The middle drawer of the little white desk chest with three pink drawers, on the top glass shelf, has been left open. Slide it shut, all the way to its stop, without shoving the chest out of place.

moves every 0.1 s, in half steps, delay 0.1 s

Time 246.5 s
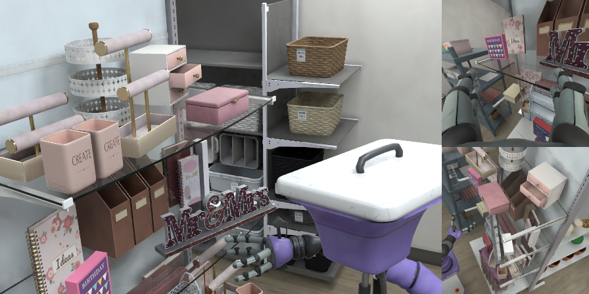C520 R502679537401507486487510599126t518426647i518574647m482574647r482426647e636710522

hold
Rt500508503i500496502m500496502r500504502
Rt500537510i500481507m500481507r500519507
Rt500569507i500458510m500458510r500542510
Rt500592489i500446508m500446508r500554508
Rt500580476i500450502m500450502r500550502
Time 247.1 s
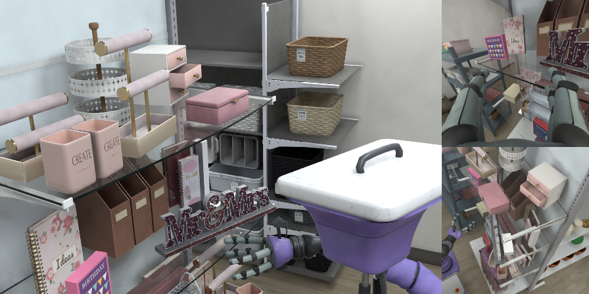C520 R502679537401507486487510599083t518459656i518558653m482558653r482442653e636710522

Rt500547478i500468499m500468499r500532499
Rt500521486i500491499m500490499r500510499
Rt499517487i500483498m500498499r500502499
Rt495505495i500472489m500496492r500504492
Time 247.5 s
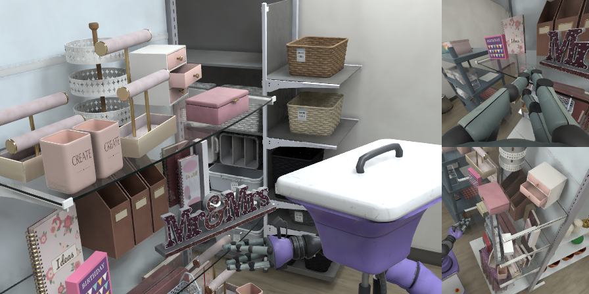C520 R502679537401507486487510599000t518522644i518531658m482512656r482488656e636710522

Rt488488501i500475473m500493475r500507475
Rt484478503i500480457m500498458r500502458
Rt487480501i500487459m500503463r500497463
Rt494488500m500505474r500495474
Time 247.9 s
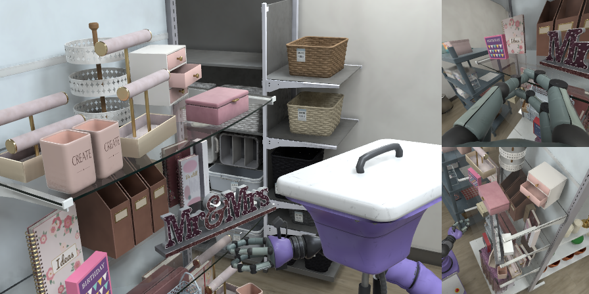C520 R502679537401507486487510599000t507512645i518516640m482506635r482494635e636710522

Rt497495499i500504489m500500488r500498491
Ri500502495m500503495r500497497
Rm500502498r500499498
R500496500t500500501i500500498
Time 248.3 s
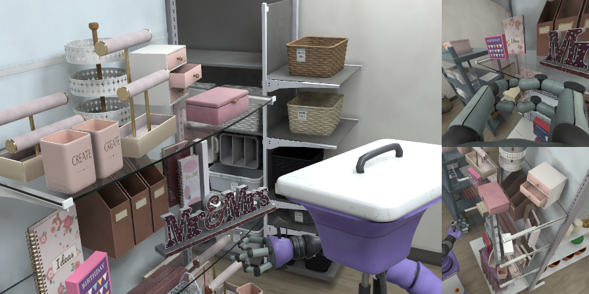C520 R502679537401507486487510599000t500499646i518512611m482509609r482490611e636710522

R500488500e500488500
R500478500t500501501i500499499e500476500
R500468500e500468500
R500460500t500501500e500462500
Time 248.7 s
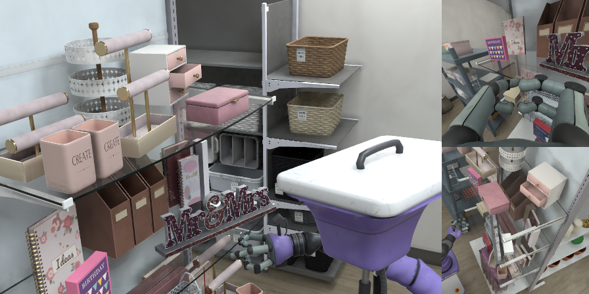C520 R502676537401507486487510599000t500499647i518512609m482511608r482489609e636707522

R500450500e498454499
R500452500e498454499
R500456500e500458500
R500458500e500460500
